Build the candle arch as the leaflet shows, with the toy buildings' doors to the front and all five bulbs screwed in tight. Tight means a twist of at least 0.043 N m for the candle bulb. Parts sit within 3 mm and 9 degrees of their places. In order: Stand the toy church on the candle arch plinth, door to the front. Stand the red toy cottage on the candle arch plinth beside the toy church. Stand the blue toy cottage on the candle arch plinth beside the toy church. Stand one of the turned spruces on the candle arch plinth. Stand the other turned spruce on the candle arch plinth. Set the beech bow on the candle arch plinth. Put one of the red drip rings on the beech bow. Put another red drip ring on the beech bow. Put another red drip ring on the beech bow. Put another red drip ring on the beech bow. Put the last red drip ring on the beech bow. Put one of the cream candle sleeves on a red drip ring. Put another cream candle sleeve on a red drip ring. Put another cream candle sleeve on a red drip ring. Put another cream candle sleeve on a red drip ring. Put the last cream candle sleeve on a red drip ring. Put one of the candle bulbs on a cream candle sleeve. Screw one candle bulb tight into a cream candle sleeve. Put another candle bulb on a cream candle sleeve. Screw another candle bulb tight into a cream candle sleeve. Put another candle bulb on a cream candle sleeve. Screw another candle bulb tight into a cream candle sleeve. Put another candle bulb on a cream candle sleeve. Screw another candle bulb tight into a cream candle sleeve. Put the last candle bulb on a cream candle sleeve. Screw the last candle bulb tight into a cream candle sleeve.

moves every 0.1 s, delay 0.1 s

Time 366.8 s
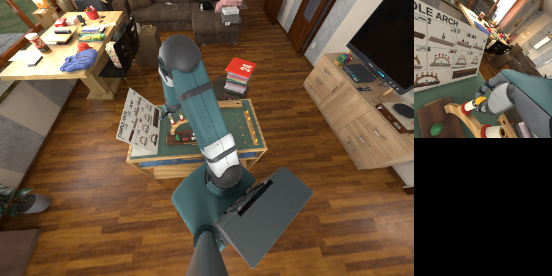C561 R441677384500600500446500584000t508535625i524556626m507545568e484549324

Rt510513495
Rt510514495i497487495
hold
hold
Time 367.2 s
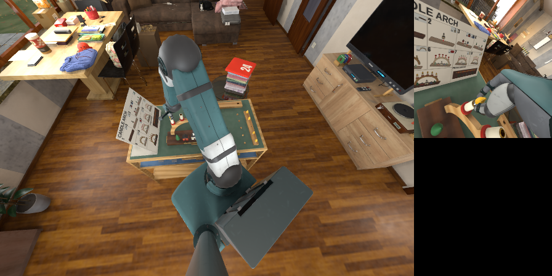C561 R441677384500600500446500584004t513532625i518558626m507545569e485549324

Rt501500499i498502500
Rt500497499i498505500
Rt500497499
Rt496498500i502503500
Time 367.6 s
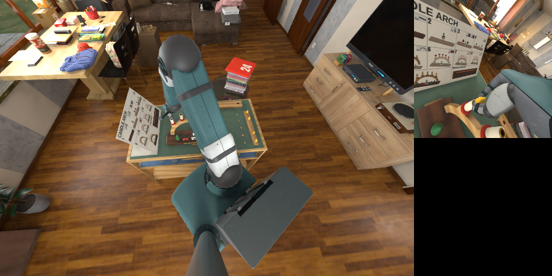C561 R441677384500600500446500584008t516530624i516561626m507545569e485549324

Rt491500500i508500500
Rt488504500i512496500
Rt489506500i511494500
Rt496508500i504493499
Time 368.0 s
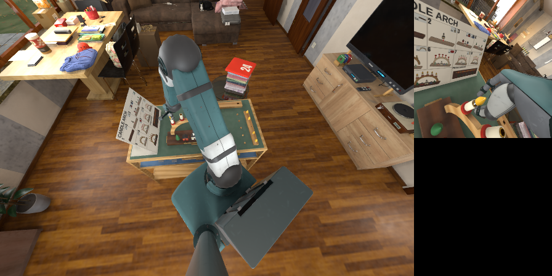C561 R441677384500600500446500584009t508529624i523562626m507545569e485549324

Rt504511499i497490497
Rt510513498i493487496
Rt512509499
Ri496491497
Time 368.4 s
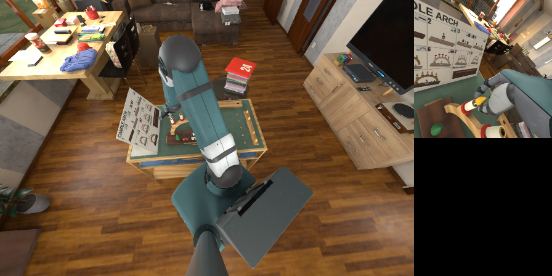C561 R441677384500600500446500584000t505537624i526554625m507545569e485549324

Rt511509498i496491496
Rt511510497i496490495
Rt511511496i495489495
Rt511512495
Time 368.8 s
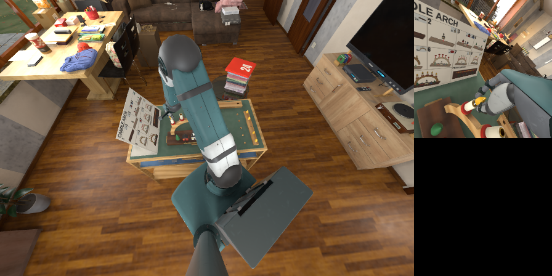C561 R441677384500600500446500584001t508534625i523556626m507545569e485549324

Rt510514495i496488495
Rt509515495
hold
Rt502501499i499501500
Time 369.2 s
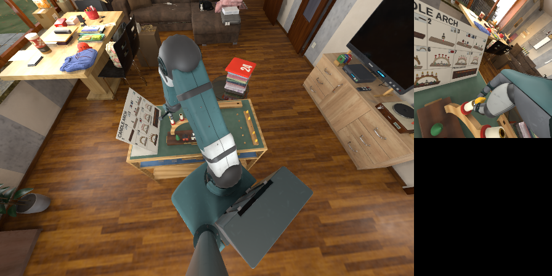C561 R441677384500600500446500584005t515532625i517558625m507545569e485549324

Rt500498499i499503500
Rt500496499i499505500
R500501500t498497499i501503499
Rt493499500i506501500
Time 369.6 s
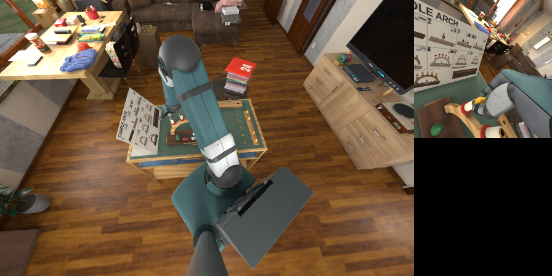C561 R441677384500600500446500584009t516529624i515561626m507545569e485549324

Rt488503500i510498500
Rt487506500i511495500
Rt493507500i507494500
Rt501510499i500491498
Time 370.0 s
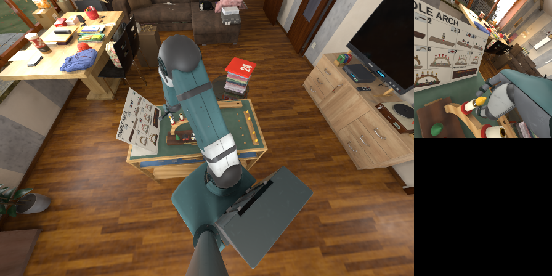C561 R441678384500600500446500584007t505530624i525561625m507545569e484549324

Rt509513498i495487496
Rt511513498i494486496
Rt512508499i495491497
hold
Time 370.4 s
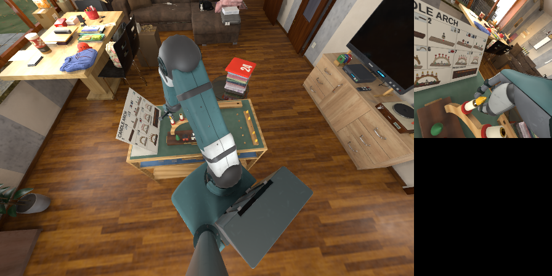C561 R441678384500600500446500584000t505537624i526554625m507545569e484549324

Rt511509497i495491495
Rt511511496
Rt511512496i496489495
Rt511513496i496488495
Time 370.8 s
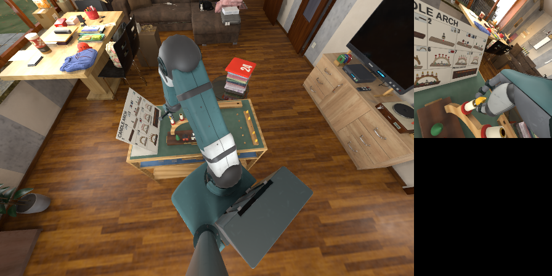C561 R441678384500600500446500584001t508534624i523556625m507545569e484549324

Rt510514495
Rt509515495
hold
Rt502500499i498502500
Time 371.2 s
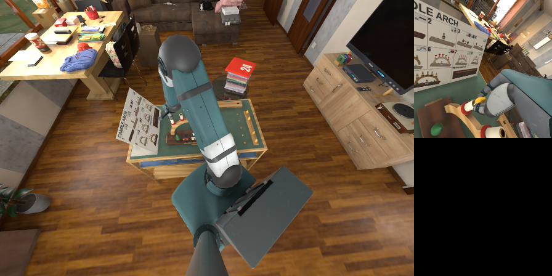C561 R441678384500600500446500584005t515532625i517558625m507545569e484549324

Rt501497499i498505500
Rt500497499
Rt495498500i503503500
Rt490501500i509499500
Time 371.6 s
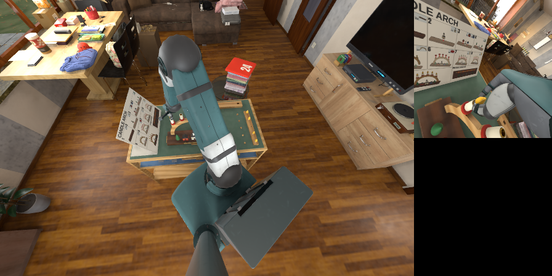C561 R441678384500600500446500584009t516529624i515562625m507545569e484549324

Rt487505500i512496500
Rt490507500i509494500
Rt498508500i503492499
Rt506511499i496489497
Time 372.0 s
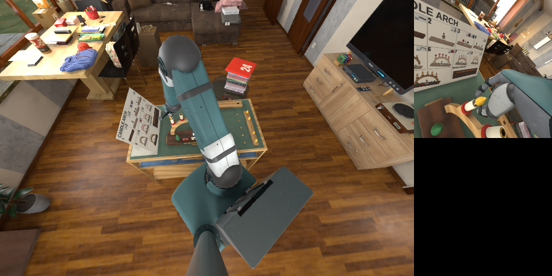C561 R441678384500600500446500584005t503532624i527559626m507545569e484549324

Rt511513497i494486495
Rt512508499i495491497
hold
Rt511508498i495491496
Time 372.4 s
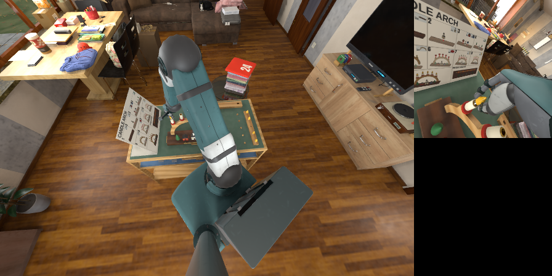C561 R441678384500600500446500584000t505537624i526554625m507545569e484549324

Rt511510497
Rt511511496i495489495
Rt511513495
Ri496488495
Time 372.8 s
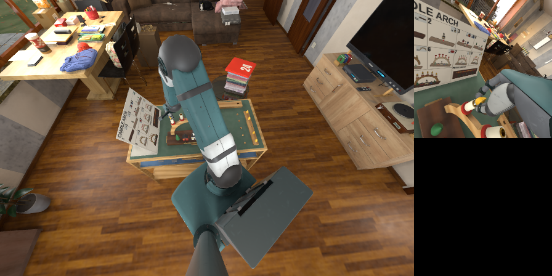C561 R441678384500600500446500584002t509533625i522557626m507545569e484549324

hold
Rt507516495
Rt501501499i499501500
Rt501498499i500504500
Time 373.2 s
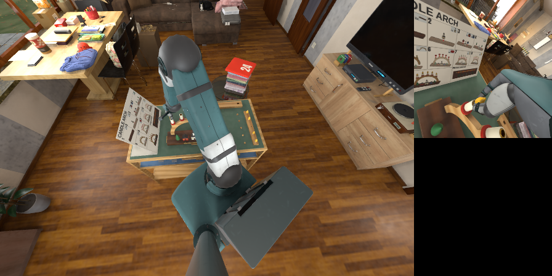C561 R441678384500600500446500584005t516531625i516558625m507545569e484549324

Rt500497499i500505499
Rt497497499i502503499
Rt492500500i507501500
Rt488503500i511497500
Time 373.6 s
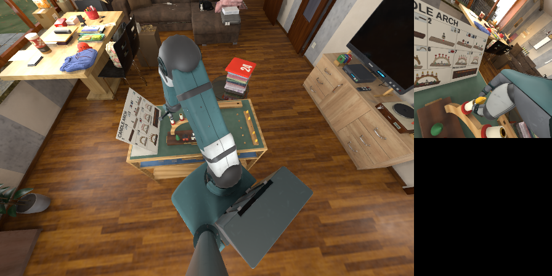C561 R441678384500600500446500584010t516529624i516563625m507545569e484549324

Rt488506500i511494500
Rt494507500i505493500
Rt503510499i498490498
Rt509513498i493487496
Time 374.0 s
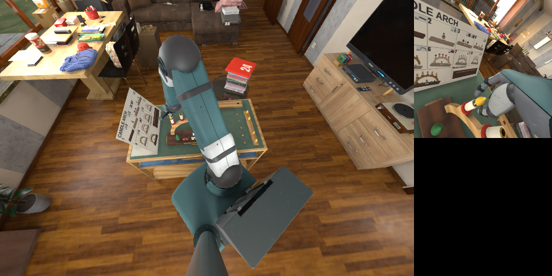C561 R441678384500600500446500584003t503533624i529558625m507545569e484549324

Rt511513498i494487496
Rt511508499i495491497
Rt512508498
R501501500t512509497i496491495
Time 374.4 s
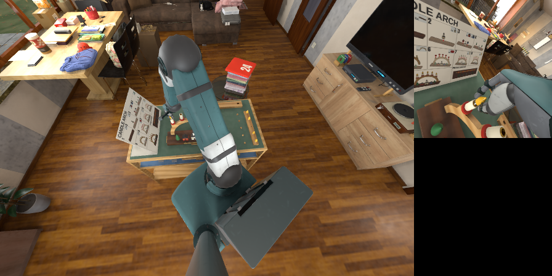C561 R441678384500600500446500584000t505537624i525554625m507545569e484549324

Ri496490495
Rt511512496i496489495
Rt510513495i496488495
Rt509514495
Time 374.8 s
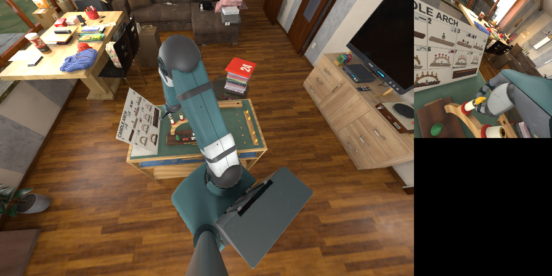C561 R442678384500600500446500584003t510533624i521558626m507545569e485549324

Rt508516495
hold
Rt500499499i498503500
Rt499496499i498505500
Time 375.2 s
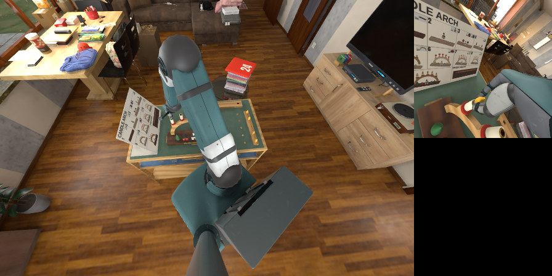C561 R442678384500600500446500584005t517532625i517558625m507545569e484549324

Rt498496499
Rt494498500i505502500
R500500500t489502500i510498500
Rt487505500i512495500
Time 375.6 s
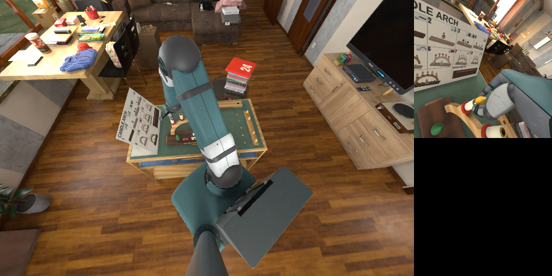C561 R442678384500600500446500584011t515528624i517563625m507545569e484549324

Rt491507500i507494499
Rt500509500i501492499
Rt507512499i495488497
Rt511513498i494486496
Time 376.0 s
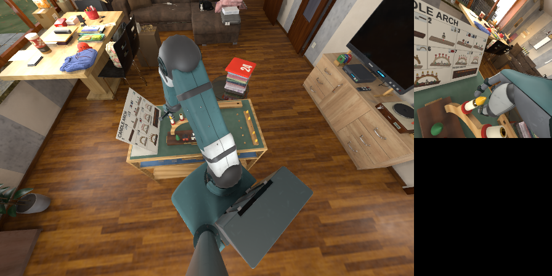C561 R442678384500600500446500584001t503535624i528556625m507545569e484549324

Rt511508499i495490497
Rt511508498
Rt511509497i495491495
Rt511510497
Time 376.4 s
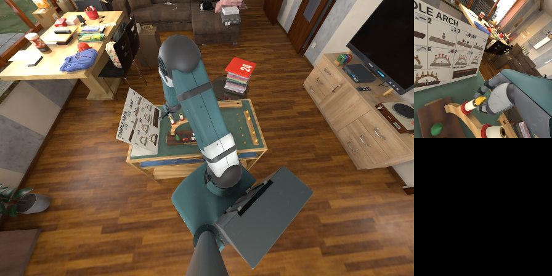C561 R441678384500600500446500584000t506536625i525555626m507545569e484549324

Rt511512496i495489494
hold
Rt510514495i497487495
hold
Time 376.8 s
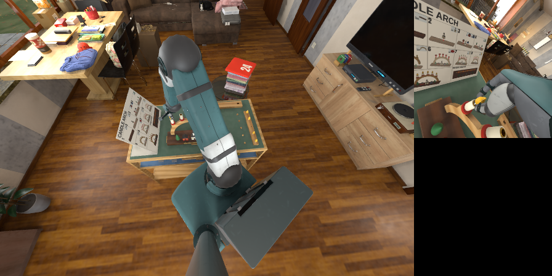C561 R442678384500600500446500584004t512533625i519558625m507545569e484549324

Rt507516494
Rt501500499i499501500
Rt500496499i499504500
hold
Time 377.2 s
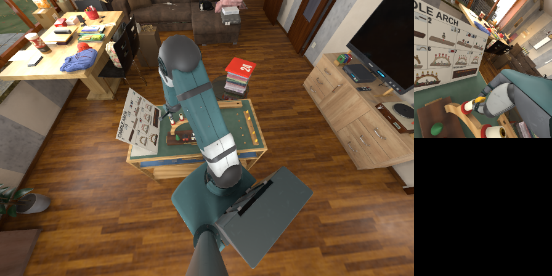C561 R442678384500600500446500584006t517532624i516559626m507545569e484549324

Rt496498500i503503500
Rt491500500i508500500
Rt488504500i512496500
Rt489506500i510494500
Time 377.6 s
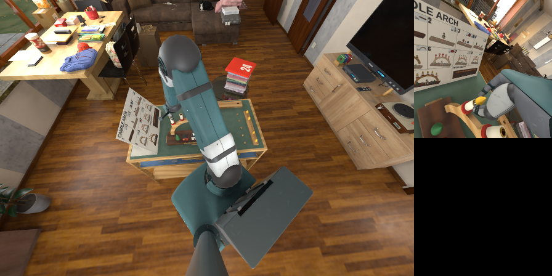C561 R442678384500600500446500584010t512528624i519563626m507545569e484549324

Rt496508500i504493499
Rt504511499i497490497
Rt510513498i493486496
Rt512508499i494490497
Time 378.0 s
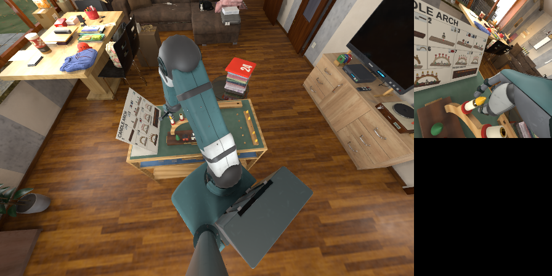C561 R442678384500600500446500584000t504537624i527555625m507545569e484549324

hold
Rt511509498
Rt511511496i497490495
Ri496489495
